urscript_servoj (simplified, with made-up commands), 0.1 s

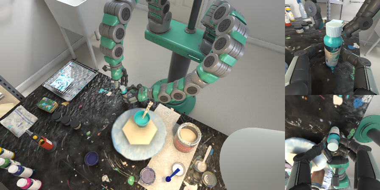R joints 5 13 -15 19 34 21 159, 664 -57 886, 5 13 -99, -94 -32 -9, 36, tips 0 -28 145, 12 26 147, -12 26 146. L joints -15 17 30 28 71 14 -79, 660 -50 822, 42 -87 -28, -90 -43 0, 32, tips 0 25 145, 12 -24 146, -12 -25 146. Camera 1022 360 1592, -45 -34 -83, -59 81 -1
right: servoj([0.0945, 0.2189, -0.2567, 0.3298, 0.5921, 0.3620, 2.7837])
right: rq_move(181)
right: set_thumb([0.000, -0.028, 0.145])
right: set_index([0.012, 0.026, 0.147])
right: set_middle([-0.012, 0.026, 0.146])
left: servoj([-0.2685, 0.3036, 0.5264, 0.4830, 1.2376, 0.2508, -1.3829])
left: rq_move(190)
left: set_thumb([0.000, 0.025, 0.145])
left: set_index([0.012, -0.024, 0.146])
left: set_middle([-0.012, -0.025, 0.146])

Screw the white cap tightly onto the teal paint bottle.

right: servoj([0.0911, 0.2339, -0.2469, 0.3066, 0.5293, 0.3905, 2.4855])
right: rq_move(182)
left: rq_move(219)
left: set_thumb([0.000, -0.001, 0.134])
left: set_index([0.012, -0.005, 0.139])
left: set_middle([-0.012, -0.005, 0.140])
